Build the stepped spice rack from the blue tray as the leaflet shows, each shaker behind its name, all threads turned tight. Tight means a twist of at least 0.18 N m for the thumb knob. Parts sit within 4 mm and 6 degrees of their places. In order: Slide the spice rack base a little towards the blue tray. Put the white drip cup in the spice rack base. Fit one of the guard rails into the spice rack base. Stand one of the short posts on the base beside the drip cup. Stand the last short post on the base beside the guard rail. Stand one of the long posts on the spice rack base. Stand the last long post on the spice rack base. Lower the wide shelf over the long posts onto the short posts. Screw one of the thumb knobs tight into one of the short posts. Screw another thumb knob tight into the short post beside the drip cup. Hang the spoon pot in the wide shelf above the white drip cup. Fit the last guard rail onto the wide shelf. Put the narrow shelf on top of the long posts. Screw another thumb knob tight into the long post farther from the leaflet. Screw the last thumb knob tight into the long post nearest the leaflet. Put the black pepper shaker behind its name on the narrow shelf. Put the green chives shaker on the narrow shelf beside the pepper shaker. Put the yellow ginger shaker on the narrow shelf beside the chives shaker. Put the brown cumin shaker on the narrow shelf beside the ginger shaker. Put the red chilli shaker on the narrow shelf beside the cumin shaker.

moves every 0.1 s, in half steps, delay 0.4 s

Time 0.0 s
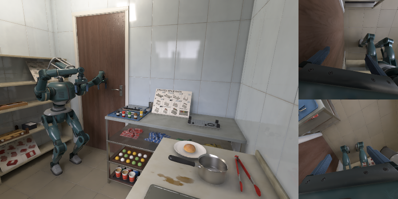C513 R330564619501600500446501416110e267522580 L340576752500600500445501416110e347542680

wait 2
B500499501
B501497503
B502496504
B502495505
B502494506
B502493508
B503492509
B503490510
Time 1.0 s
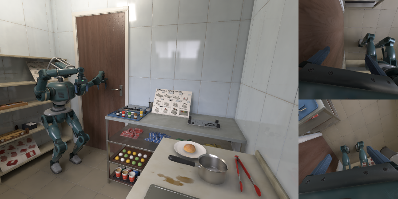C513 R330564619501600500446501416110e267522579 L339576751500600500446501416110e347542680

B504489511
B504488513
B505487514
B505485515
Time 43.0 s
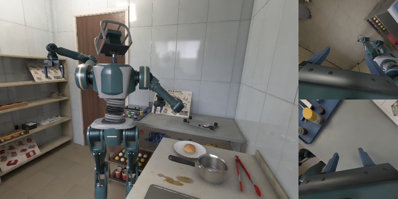C513 R519606600484596523582500557062e554569520 L319523533499600500600501508110e371489582

R404494535502484502500
R404496535502484502500
R404498535502482502500
R404500537502482502500
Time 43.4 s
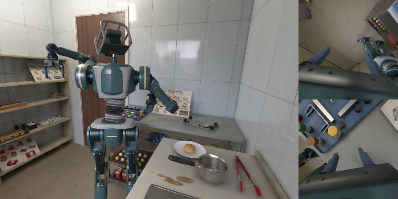C513 R498605608480596521574501567062e544576536 L319523533499600500600501508110e371489582

R404506535502484502500
R404512535502484502500
R404516537502484502500
R404516537502482502500
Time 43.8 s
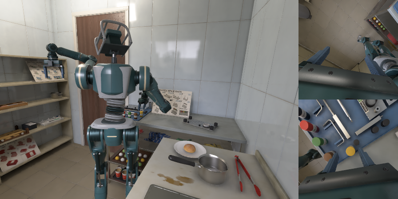C513 R477605616476595519565501576062e531579551 L319523533499600500600501508110e371489582

R404516535504482503500
R404516535504484503500
R406518536502484502500
R408518536502484502500
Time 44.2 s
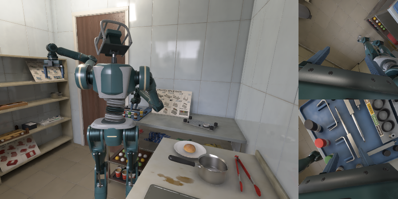C513 R456607624473595516555501584062e516580562 L319523533499600500600501508110e371489582

R411516534503484505500
R426512528503488505500
R451510520502492502500
R474506511
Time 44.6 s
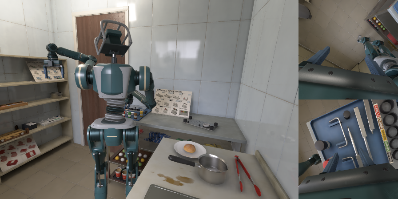C513 R436611632470594514543501590062e500576571 L319523533499600500600501508110e371489582

hold
hold
hold
hold
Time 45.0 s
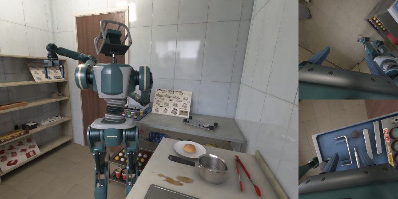C513 R422614637468594512536500593062e490572575 L319523533499600500600501508110e371489582

R500500500500500500460
R500500500500500500460
R500500500500500500460
R500500500500500500462
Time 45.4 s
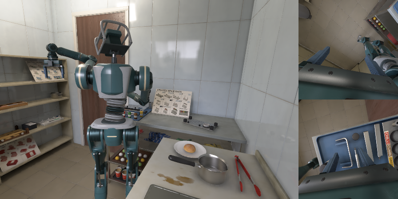C513 R421614637467594513536500593062e490572575 L319523533499600500600500508110e371489582

hold
hold
hold
hold
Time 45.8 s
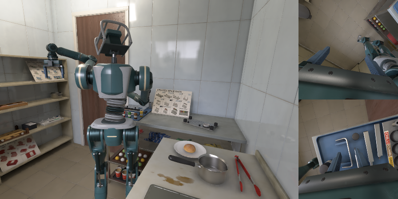C513 R421614637467594513536500593034e490572575 L319523533499600500600500508110e371489582

R500504500
R502510500500498500500
R502518500
R504528503
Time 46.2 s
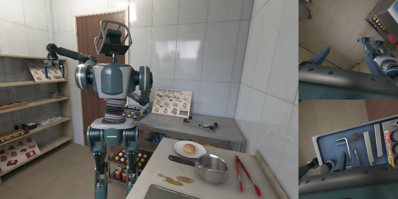C513 R422614637467594513536500593014e490572575 L319523533499600500600500508110e371489582

R502534502
R500532500
R500524500502498500500
R502516500
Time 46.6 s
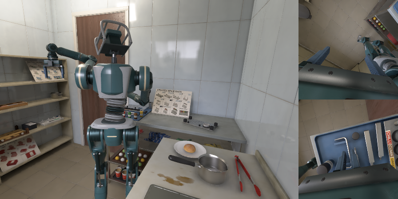C513 R422617637467594512535500594014e490573574 L319523533499600500600500508110e371489582

R502508500500500500500
hold
R498500500
hold
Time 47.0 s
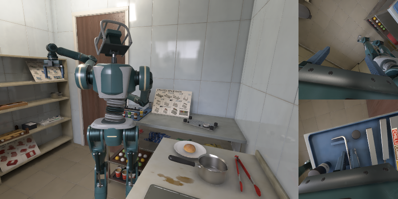C513 R422623637467594513534499594014e489574573 L319523533499600500600500508110e371489582

R500500500
R500500500500500500486
hold
hold
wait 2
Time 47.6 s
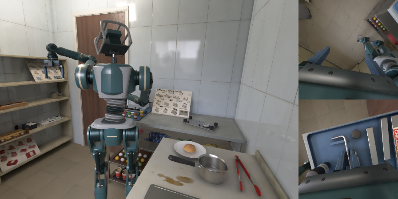C513 R422623637467594513534500594014e489574573 L319523533499600500600500508110e371489582

hold
R500492500
R502484500
R510468497502500500500
R519456493504502499500
R538448485506502497500
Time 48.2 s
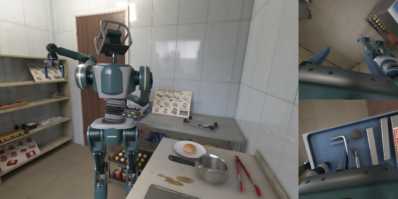C513 R422623637467594512534500594005e489574573 L319523533499600500600500508110e371489582

R557444481511502495500
R570444477513504494500
R576450472513504492500
R581462471515504492500
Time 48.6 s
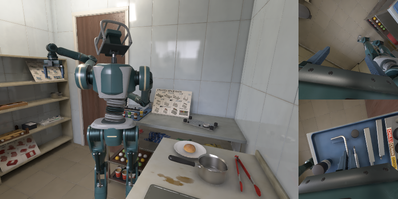C513 R425615636468593515535497594005e495575572 L319523533500600500600500508110e371489582

R587474471515504492500
R591484470515504490500e575510456
R591492468517504490500
R591494466517504490500
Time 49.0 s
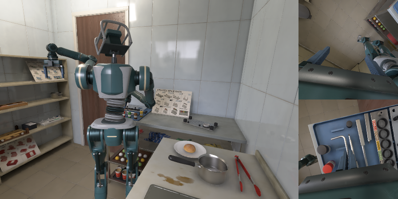C513 R440604631473593526537486592005e510577567 L319523533500600500600500508110e371489582

R593494468517504490500
R593494468517504490500
R591494468517504490500
R591492468517504490500
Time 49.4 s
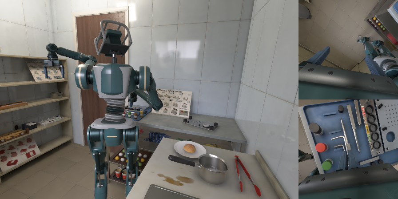C513 R460601624480590538539471588005e527578557 L319523533500600500600500508110e371489582

R593492468515504490500
R593494468515506490500
R591496468517506490500
R591498468517504490500e571416425
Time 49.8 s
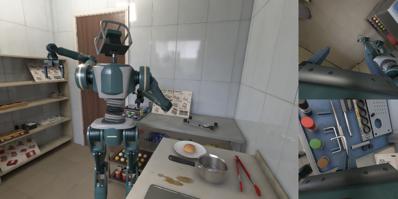C513 R480599617488585551539457582005e546573543 L319523533500600500600500508110e371489582

R591500468517504490500
R583502471515504492500e554388457
R572502473513504492500e545370492
R566502477511504491500e533344541
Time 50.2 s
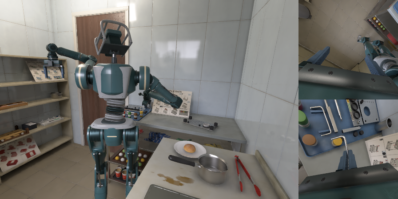C513 R500598610496579562538444574005e562557527 L319523533500600500600500508110e371489582

R555502479509504493500e514338579
R551502481509504495500e493368578
R553502481509504495500
R568500477513504494500
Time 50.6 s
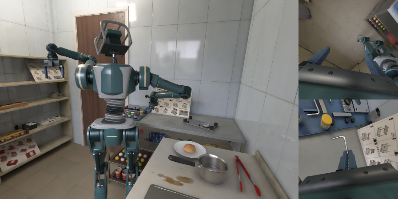C513 R517598604502571570536434566005e572528525 L319522533499600500600500508110e371488582

R583500471515506492500
R591500468517506490500
R593502466517506490500
R593502466517506490500
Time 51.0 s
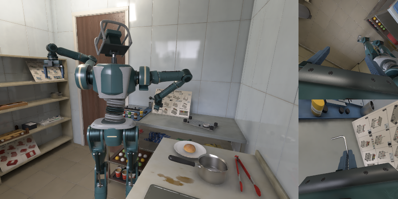C513 R528599600507566575534428560005e570506536 L319523533500600500600500508110e371489582

R591500466517506490500e500494502
R591500466516506488500e500506502
R591502466516506488500e505512495
R591502466517508490500e507520491
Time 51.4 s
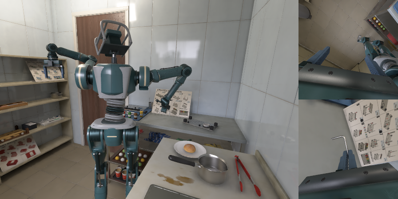C513 R550599591515554583531418548005e569500537 L319523533500600500600500508110e371489582

R592502464517508490500
R592502464516506488500
R591500466516506488500
R591502466515508490500
